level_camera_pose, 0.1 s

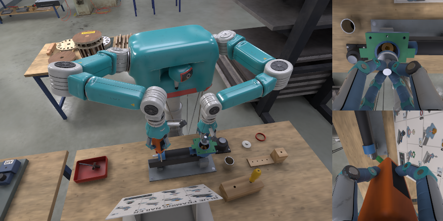R -55 576 377, -1 100 0, -71 -1 -70, 35, tips 0 -24 122, 24 0 122, 0 25 122, -24 0 122. L 150 710 485, 2 100 -2, -60 0 -80, 9, tips 0 11 123, 12 0 122, 0 -12 122, -11 0 123. Base. Camera 962, -4 73 68, 100 5 0
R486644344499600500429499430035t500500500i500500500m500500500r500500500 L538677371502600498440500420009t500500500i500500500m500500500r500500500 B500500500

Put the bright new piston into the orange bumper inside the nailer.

R486644344499600500429499430020t500532479i457497466m501458467r542497467 L538679371502600498440499420000t500483490i477500485m500523485r523500484
